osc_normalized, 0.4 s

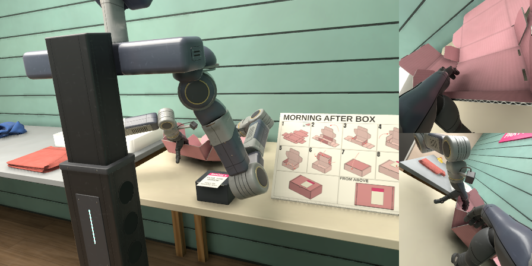R 449 -104 114, 15 44 -89, 31 83 46, 71, tips 15 4 124, 21 90 125, 4 90 125, -12 90 122, -27 89 109. L 484 95 53, 5 1 -100, -97 -25 -5, 96, tips 15 35 107, 21 -130 107, 4 -128 109, -12 -131 104, -31 -125 84. Base. Camera -767 -640 532, 86 44 -25, 43 -90 -8

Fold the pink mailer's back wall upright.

[0.067, 0.133, -0.164, -0.002, -0.005, 0.330, -0.42, -0.001, 0.012, -0.004, 0.000, -0.011, 0.000, -0.002, -0.015, 0.002, 0.000, -0.007, 0.000, 0.004, -0.008, 0.006, 0.002, 0.000, -0.001, 0.000, 0.000, 0.000, -1.00, 0.000, 0.000, 0.000, 0.000, 0.000, 0.000, 0.000, 0.000, 0.000, 0.000, 0.000, 0.000, 0.000, 0.000, 0.000, 0.000, 0.000, 0.000]
